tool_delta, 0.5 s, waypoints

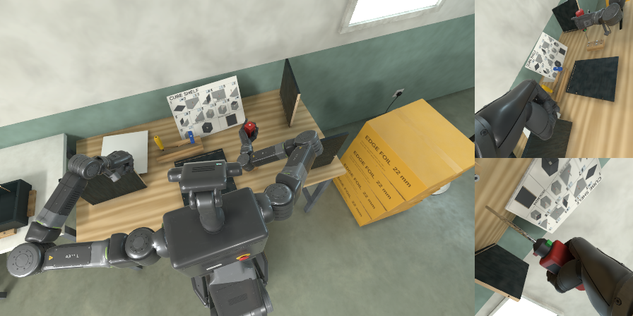R 73 1035 802, 65 -3 76, -76 1 65, 0, tips 16 33 121, 22 53 123, 5 44 119, -12 48 120, -27 92 108. L -458 910 486, 0 100 0, -44 0 -90, 0, tips 21 -44 80, 17 -48 125, 6 -44 74, -10 -40 67, -22 -39 59. Base. Camera 2033, -1 86 51, 100 2 0

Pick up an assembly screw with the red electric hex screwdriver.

R522498507502501500500t500529489i497481491r501495497l501501499 L500500500t500500500i500500500m500500500r500500500l500500500 B500500500
